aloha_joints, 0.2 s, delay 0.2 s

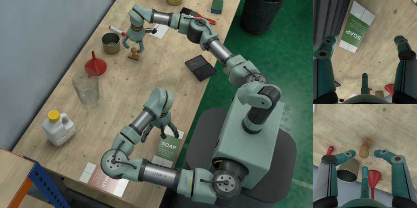R joints 87 41 -83 52 -131 105 68, 646 -417 101, 11 -4 -99, 0 100 -4, 51, tips 0 -34 147, 29 17 147, -29 17 147. L joints 86 13 -77 122 -132 128 124, 350 2 149, 0 0 -100, 48 88 0, 142, tips 0 82 147, 71 -41 147, -71 -41 146. Torso joints 417. Camera 169 615 1401, 16 -49 -85, -93 -37 4
[1.509, 0.228, -1.344, 2.122, -2.310, 2.230, 2.163, 1.00, 0.000, 0.082, 0.147, 0.071, -0.041, 0.147, -0.071, -0.041, 0.146, 1.519, 0.708, -1.454, 0.907, -2.287, 1.824, 1.194, 0.36, 0.000, -0.034, 0.147, 0.029, 0.017, 0.147, -0.029, 0.017, 0.147, 0.417]

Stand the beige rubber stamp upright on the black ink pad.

[1.509, 0.228, -1.344, 2.124, -2.310, 2.230, 2.164, 1.00, 0.000, 0.082, 0.146, 0.071, -0.041, 0.147, -0.072, -0.041, 0.147, 1.454, 0.680, -1.432, 0.842, -2.277, 1.741, 1.197, 0.33, 0.000, -0.032, 0.147, 0.027, 0.015, 0.147, -0.027, 0.016, 0.147, 0.417]
